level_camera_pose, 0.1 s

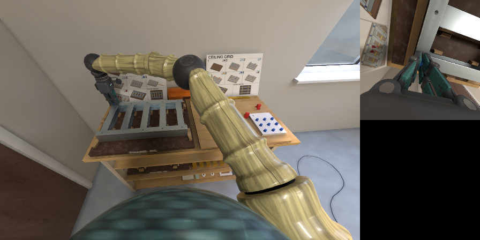R -410 456 599, -1 100 0, 10 0 -100, 6. Base. Head 0 46. Camera 553, 0 72 70, 100 0 0
R397614400499600500510500400006 B500500500 E500500

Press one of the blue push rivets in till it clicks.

R397614400500600500510500400025
